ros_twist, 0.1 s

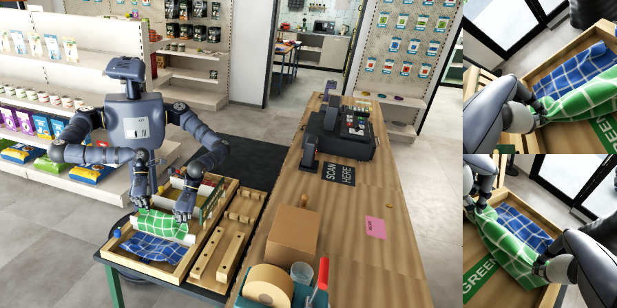R 557 27 112, 9 20 -98, 92 -39 0, 0, tips 14 43 125, 17 54 126, 7 45 63, -10 43 56, -22 42 51. L 668 148 109, -2 -3 -100, -82 57 0, 0, tips 8 -41 124, 18 -49 125, 6 -45 63, -10 -43 56, -22 -42 51. Base. Camera 1576 58 929, -83 26 -49, 27 96 5

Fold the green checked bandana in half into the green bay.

right_twist: {linear: {x: -0.025, y: 0.017, z: -0.028}, angular: {x: -0.04, y: 0.04, z: 0.00}}
right_gripper: {position: 0.000}
right_thumb: {thumb_x: 0.000, thumb_y: 0.000, thumb_z: 0.000}
right_index: {index_x: 0.000, index_y: 0.000, index_z: 0.000}
right_middle: {middle_x: 0.000, middle_y: 0.000, middle_z: 0.000}
right_ring: {ring_x: 0.000, ring_y: 0.000, ring_z: 0.000}
right_little: {little_x: 0.000, little_y: 0.000, little_z: 0.000}
left_twist: {linear: {x: -0.023, y: 0.017, z: -0.024}, angular: {x: 0.00, y: 0.00, z: 0.00}}
left_gripper: {position: 0.000}
left_thumb: {thumb_x: 0.000, thumb_y: 0.000, thumb_z: 0.000}
left_index: {index_x: 0.000, index_y: 0.000, index_z: 0.000}
left_middle: {middle_x: 0.000, middle_y: 0.000, middle_z: 0.000}
left_ring: {ring_x: 0.000, ring_y: 0.000, ring_z: 0.000}
left_little: {little_x: 0.000, little_y: 0.000, little_z: 0.000}
cmd_vel: {linear: {x: 0.000, y: 0.000}, angular: {z: 0.00}}
